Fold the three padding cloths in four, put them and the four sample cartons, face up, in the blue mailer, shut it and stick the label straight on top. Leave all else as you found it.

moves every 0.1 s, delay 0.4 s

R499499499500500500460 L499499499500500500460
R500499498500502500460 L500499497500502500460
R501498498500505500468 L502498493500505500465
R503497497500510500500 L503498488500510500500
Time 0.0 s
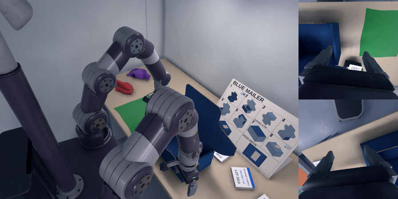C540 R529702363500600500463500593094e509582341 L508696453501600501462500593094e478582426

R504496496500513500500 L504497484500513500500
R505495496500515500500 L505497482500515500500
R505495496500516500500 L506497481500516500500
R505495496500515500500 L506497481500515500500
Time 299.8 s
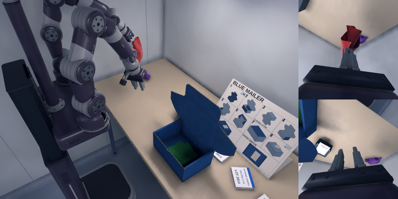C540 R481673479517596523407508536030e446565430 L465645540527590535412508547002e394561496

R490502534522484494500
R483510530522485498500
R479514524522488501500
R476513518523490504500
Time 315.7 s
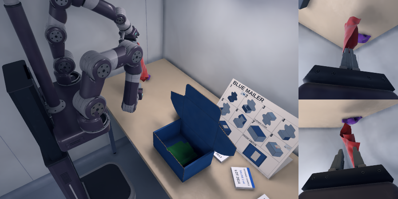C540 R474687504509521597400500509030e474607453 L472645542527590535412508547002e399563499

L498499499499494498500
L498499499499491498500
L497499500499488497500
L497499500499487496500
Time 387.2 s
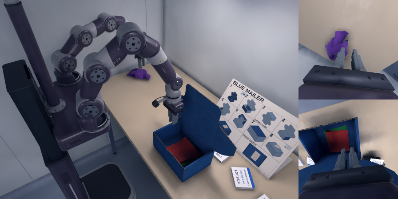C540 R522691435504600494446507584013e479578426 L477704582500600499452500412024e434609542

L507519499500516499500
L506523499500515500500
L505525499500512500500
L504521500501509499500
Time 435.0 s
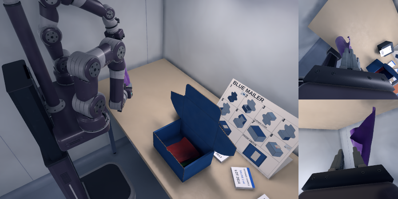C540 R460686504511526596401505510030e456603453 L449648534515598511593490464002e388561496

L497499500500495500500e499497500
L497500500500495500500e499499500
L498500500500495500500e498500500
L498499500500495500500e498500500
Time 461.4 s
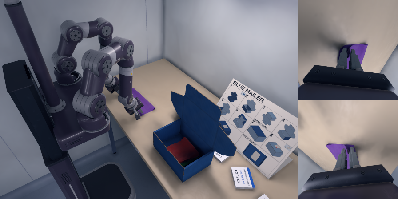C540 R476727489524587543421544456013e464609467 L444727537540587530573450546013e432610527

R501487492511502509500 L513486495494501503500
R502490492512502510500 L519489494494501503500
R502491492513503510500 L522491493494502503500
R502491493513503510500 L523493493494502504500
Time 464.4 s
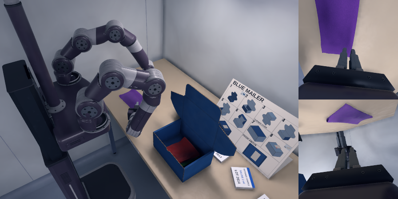C540 R479700478505521598400500505013e498624425 L491719511500600500585500553013e451605504

hold
L499503500500500500525
L499507500
L499510500
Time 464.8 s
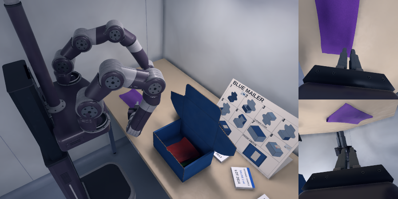C540 R479700479505521598400500505013e498624426 L490719511500600500585500553013e451605504

L500513500
L500514501
L499514501500499500500
L499514500
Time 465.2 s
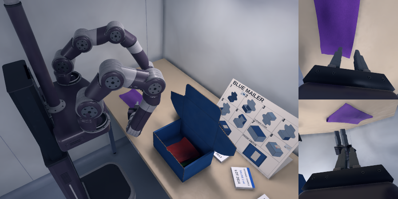C540 R479700479505521598400500505013e497624426 L490722511500600500585500553038e452607504

L499514500
L499511500
L499507500500499499500
L498504500
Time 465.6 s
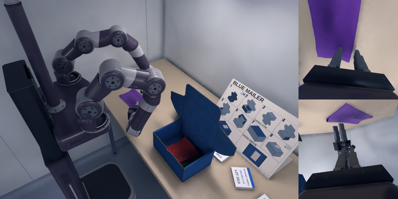C540 R479700479505521598400500505013e497624426 L491728511499600500584501554038e454612505

hold
hold
hold
hold
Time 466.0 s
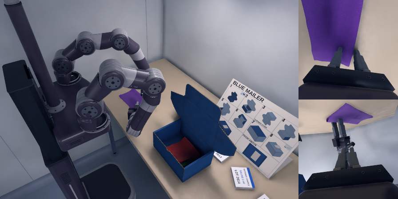C540 R479700479505521598400500505013e497624426 L491733511500600500584500554038e455616505

L499501500
hold
L499501500
L499502500
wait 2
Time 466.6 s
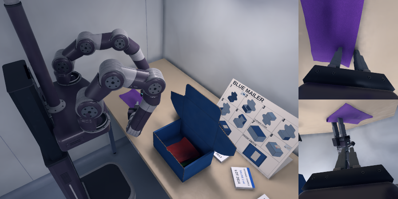C540 R479700479505521598400500505013e497624426 L491733511500600500584500554038e455617505

L499502500
hold
hold
L499502500500500500497
L499502500500500500496
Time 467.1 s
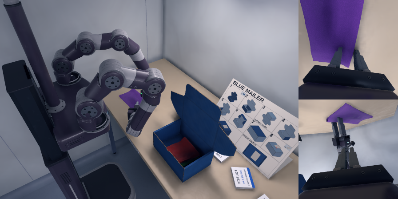C540 R479700479505521598400500505013e498624426 L491734511500600500584500554038e455617505

hold
L498501500500500499497
hold
L499501501501500500497
hold
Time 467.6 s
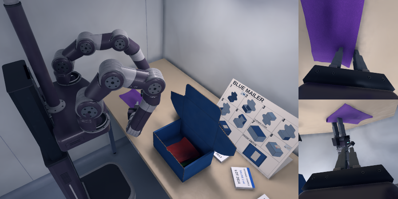C540 R479700479505521598400500505013e498624426 L491734511499600499584501554034e455617505

L499502500500500500497
hold
L498501500500500499497
hold
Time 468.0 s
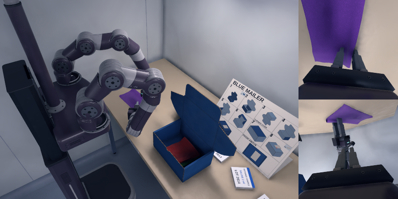C540 R479700479505521598400500505013e497624426 L491734511500600500584500554028e455617505

L499502500500500500497
hold
L499501501500500500497
hold
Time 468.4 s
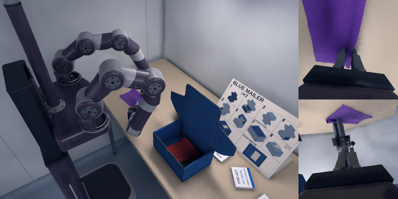C540 R479700479505521598400500505013e498624426 L491734511500600500584500554022e455617505

L498502500500500500497
hold
L498501500501501500497
hold
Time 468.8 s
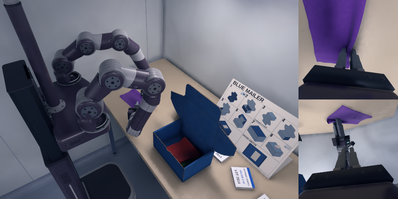C540 R479700479505521598400500505013e498624426 L491734511500600499584501554017e455617505

L498502500500500500497
hold
hold
hold
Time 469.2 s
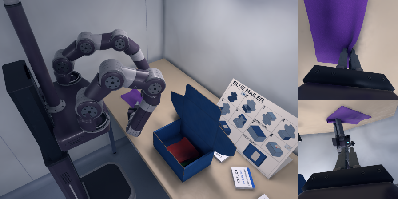C540 R479700479505521598400500505013e498624426 L491734511500600500584500554012e455617505

hold
L498501500
hold
hold
L498502500
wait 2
L498502500500500500495
L498502500500500500495
L498502500500500500495
L498502500500500500495
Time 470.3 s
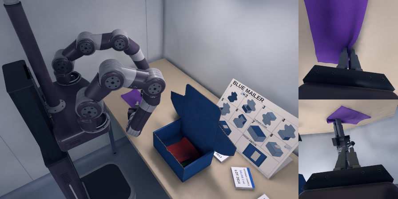C540 R479700479505521598400500505013e498624426 L491734511500600500584500554011e455617505

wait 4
R499499500500500500533 L498496500500501500500
R499499501501500500500 L497489500
R499499502502500500500 L496481500500502500500
R498499502502500500500 L495475499500503500500
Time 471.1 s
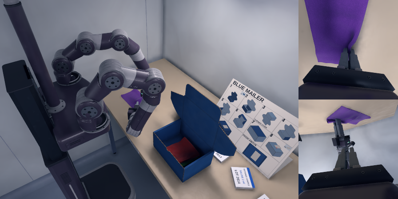C540 R479700479505521598400500505013e498624426 L491734511500600500584500554009e455617505

R498499501502500500500 L494472499500504500500
R498499501503500500500 L494472499500505500500
R499499502 L494473500500505500500
R500499502502500499500 L494473500500505501500
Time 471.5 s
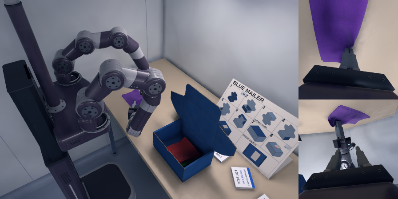C540 R479700479505519598400500505046e498625426 L490729511500600500585500552002e454613505

R499499502503500499500 L493473500500506501500
R499499503503500500500 L492473499500506500500
R499498503502500500500 L492473499500505500500
R499498503502500500500 L492473499500506501500
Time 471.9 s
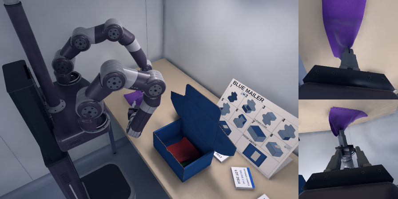C540 R479700480505516599400500505046e498627427 L488717511501600500589499546002e449602504

R499499503503500500500 L492473500500507501500
R499499503504501500500 L492473500500507500500
R499499504504501500500 L492473500499507500500
R499498504503500500500 L492474499499507501500
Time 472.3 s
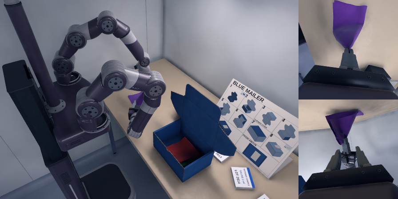C540 R479700481505512599400500505046e498629428 L485705511501600500592499539002e443593503

R499498504503500500500 L493479499500506501500
R499499503502500499500 L495485500500504500500
L497492500
hold
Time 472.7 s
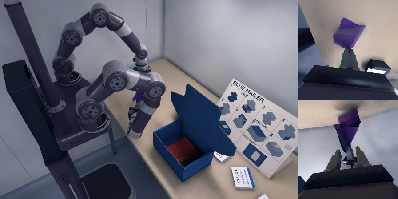C540 R479700483506507600400500506046e498632430 L482693511501600500596499528002e436584502

hold
hold
hold
hold
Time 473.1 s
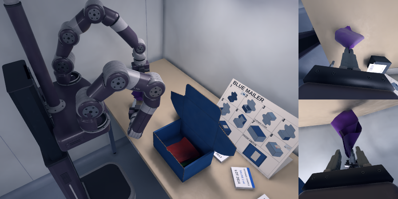C540 R479699484505504600400500505046e497633432 L480687511500600500597500522002e432580501

hold
hold
hold
hold
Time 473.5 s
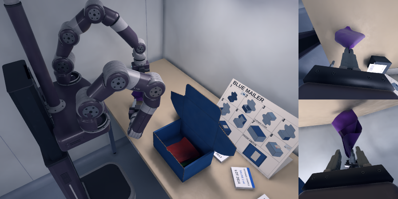C540 R479699484505504600400500505046e497633432 L480687511500600500597500523002e432580501

hold
hold
hold
hold
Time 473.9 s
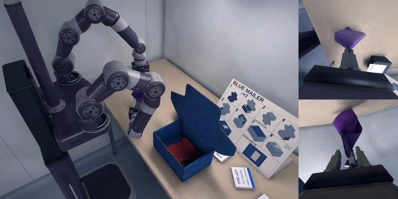C540 R479699484505504600400500505046e497633432 L480687511500600500597500523002e432580501

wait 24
R501497501499497500500
R504494501498493500500
R507492502496489500500
R509492503494487499500
R509492505494485499500
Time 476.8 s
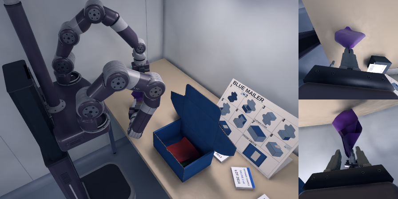C540 R479699484505504600400500505046e497633432 L480687511500600500597500523002e432580501

R509493507494485499500
R509495509495485499500
R508496511497485499500
R507497512497484499500
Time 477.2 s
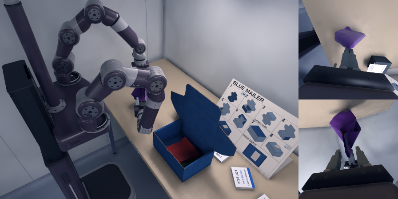C540 R483696485488511599401500488046e499624429 L480687511500600500597500523002e432580502

R504497512497485498500
R497500514498488499500
R491502517500492499500
R487503520500495499500
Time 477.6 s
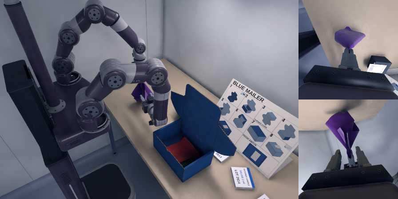C540 R488694489465518592406500465046e499617432 L480687511500600500597500523002e432580501

R485504520
R488504516500500500500
R491503511
R495501505
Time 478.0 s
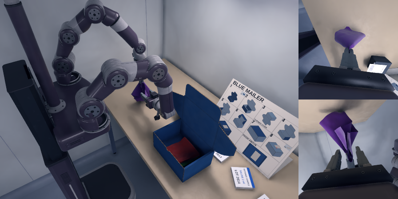C540 R487695495452520585413500451046e499617439 L480687511500600500597500523002e432580501

R498499501
hold
hold
R499499500500500500460
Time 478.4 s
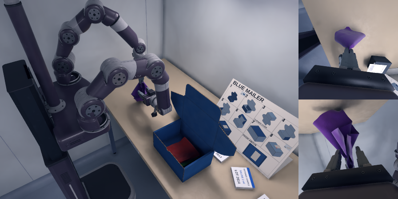C540 R482697503450520584414500449046e496619446 L480687511500600500597500523002e432580501

R499499500500500500460
R499499500500500500472
hold
hold
hold
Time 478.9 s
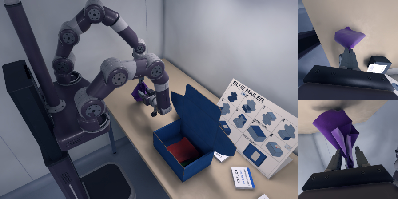C540 R482697503450520584414500449028e496619446 L480687511500600500597500523002e432580501

hold
hold
hold
hold
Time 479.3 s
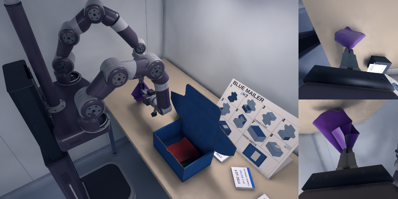C540 R482697503450520584414500449004e496619446 L480687511500600500597500523002e432580501

hold
hold
hold
hold
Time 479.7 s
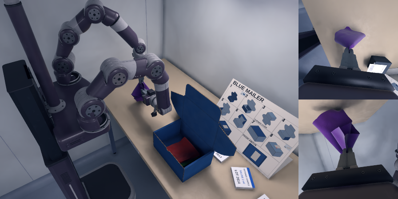C540 R482697503450520584414500449004e496619446 L480687511500600500597500523002e432580501

hold
hold
hold
hold
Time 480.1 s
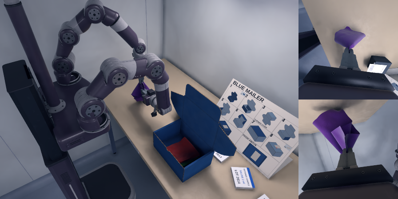C540 R482696503450520584414500449004e496619446 L480687511500600500597500523002e432580501

hold
hold
R499500500500500500510
R499500500500500500508
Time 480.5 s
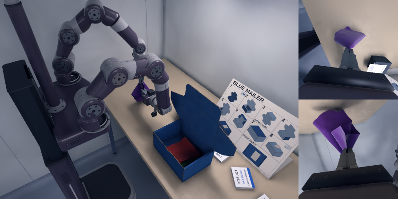C540 R482697503450520584414500449004e496619446 L480687511500600500597500523002e432580501

hold
hold
hold
hold
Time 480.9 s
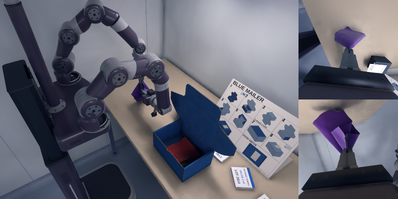C540 R482697503450520584414500449010e496619446 L480687511500600500597500523002e432580501

hold
R500497496
R502496494
R501498496
hold
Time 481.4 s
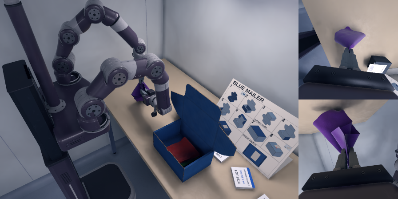C540 R482697503450520584414500449012e496619446 L480687511500600500597500523002e432580501

R499499500
hold
R499499500500500499494
R499499499500500499494
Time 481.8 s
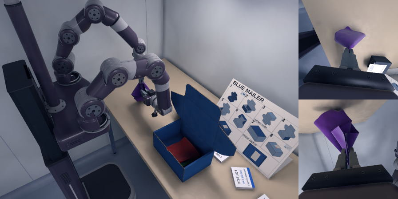C540 R483696502450520584414500449012e497618445 L480687511500600500597500523002e432580501

R499499499500500500495
hold
hold
hold
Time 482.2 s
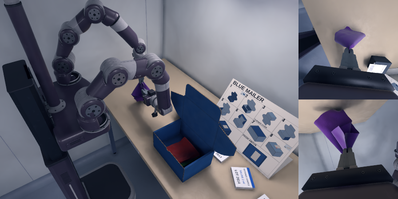C540 R483696502450521584414500449003e497618445 L480687511500600500597500523002e432580501

hold
hold
hold
hold
L499499500500500500526
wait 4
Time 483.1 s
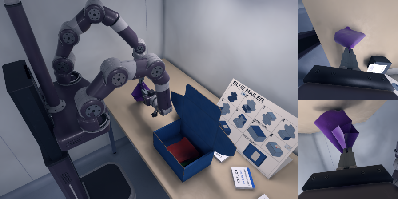C540 R483696501450521584414500449002e497618445 L480687511500600500597500523002e432580501

hold
hold
L499491500
L498482500
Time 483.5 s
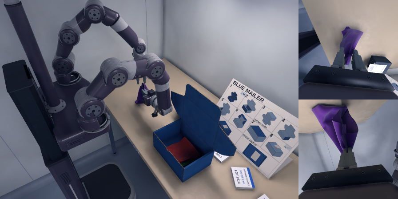C540 R483696501450521584414500449002e497618445 L480687511500600500597500523028e432580501

R499499500499502499500 L497476502500499500500
R499499500498506498500 L496475504500498500500
R500497500497510497500 L492482508500497500500
R501495500496513496500 L489491512500497500500
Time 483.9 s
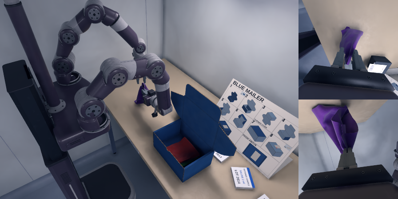C540 R483696501450521584414500449002e497618445 L480686511500600500597500523028e431580501

R500493498495515496500 L486495515500497500500
R499491497494515496500 L484496517500497501500
R499491497494515495500 L484497516501497501500
R499491496495515496500 L485498514501497500500
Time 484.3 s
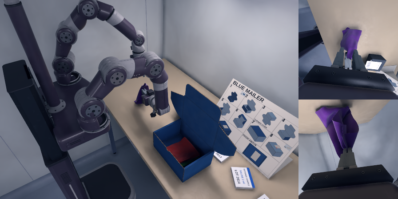C540 R483695501458524588410501457002e495615444 L478676513500600500597500525028e425575501

R500491496495515498500 L487499512500497500500
R501491496494515500500 L489499509500498500500
R501492496494515501500 L491499506501498500500
R500492496494515502500 L492499505
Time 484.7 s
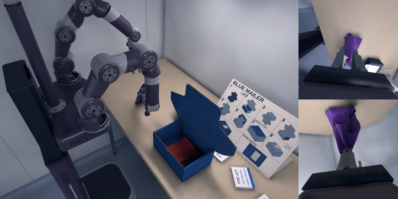C540 R484692501481534592402504479002e488605443 L472674520500600500595500530028e421573504

R500492496494515502500 L492499504500499500500
R500492496494516503500 L492499504500498500500
R500492495493516503500 L492500504
R501491495493515502500 L492500503500499500500
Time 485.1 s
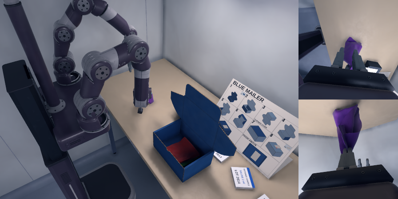C540 R484689499503542591400504501002e480596444 L468674525500600500594500533028e419572506

R502490495494515502500 L492499503500498500500
R502490494494516502500 L493499503
R503489494494516502500 L492499502500499501500
R503489494493514503500 L492499502500498501500
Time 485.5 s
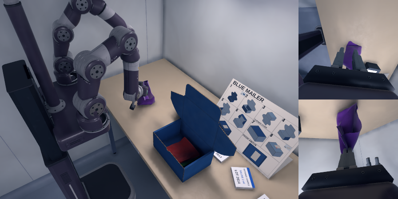C540 R484685497522551583403500525002e468588445 L465674527500600500594500535028e417571506

R503488493490510506500 L491499503500498500500
R504487491488507508500 L491499503500498500500
R506485487487505509500 L490499502501498500500
R507484485486504509500 L490500502501497500500
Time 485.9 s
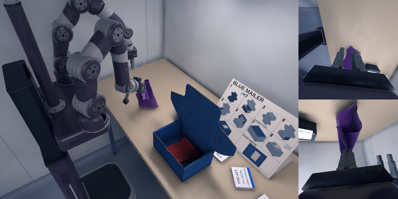C540 R485681495538559571412500547002e457579444 L461674529500600500593500537028e415571507

R508482483486504509500 L490500502500497500500
R510481482486505509500 L490500502500498500500
R512480481487506508500e497487488 L491500501500498500500e497500500
R513480479488506508500 L491500501500498500500
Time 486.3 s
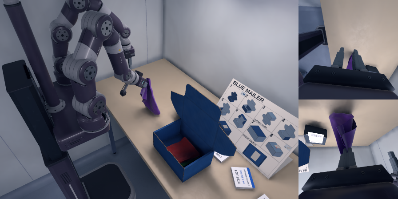C540 R487676490538574556418499557002e449570435 L458674530500600500591500540028e413570507

R515478476491508507500 L492499501500498500500
R516476474492510506500 L493500500500498500500
R517474472493510506500 L493499499501498500500
R518475471494510505500 L493499499501498500500
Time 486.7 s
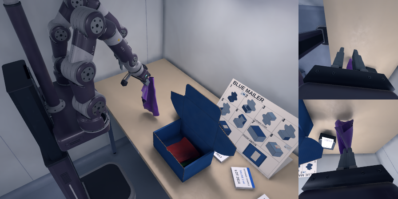C540 R489669484531587539422499563002e446564427 L454675531500600500590500544028e411569507

R518477470493510505500 L494500499500498500500
R519480468493510505500 L494500500500498500500
R521485467494508504500 L494500501500498500500
R522489466494505502500 L494500500500498500500
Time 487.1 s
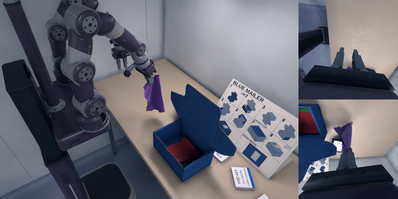C540 R495659474524594525431498572002e443561421 L451675532500600500589500547028e409568507

R522491465495503501500 L494500499500498500500
R522492464495502500500 L495500499500498500500
R522494464495501500500 L495499500500498501500
R522495464496501500500 L495499500500498501500
